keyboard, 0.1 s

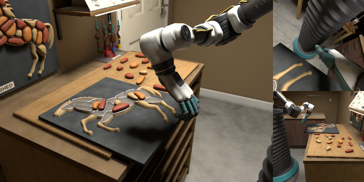R 111 398 600, -18 98 10, 84 21 -50, 0, tips 64 96 80, 23 81 105, 5 84 111, -13 78 106, -32 69 91. Base. Camera 471, -1 47 88, 100 1 0

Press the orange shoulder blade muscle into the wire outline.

> a1 f7
